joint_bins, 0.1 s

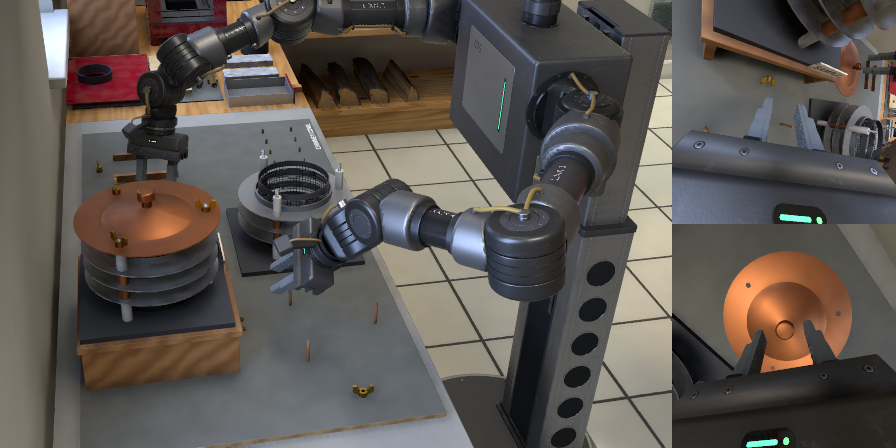R joints 96 7 -132 40 -47 39 -101, 737 -188 84, 14 22 -97, 87 -49 1, 50. L joints 90 58 -100 119 -37 -14 -37, 556 224 136, 48 -50 -72, -14 -85 50, 30. Torso joints 721. Base. Camera 770 1452 1019, -21 -82 -53, -97 22 3

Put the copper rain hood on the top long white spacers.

125 128 129 127 129 126 128 116 129 117 124 131 119 105 134 102 128 128 128 128
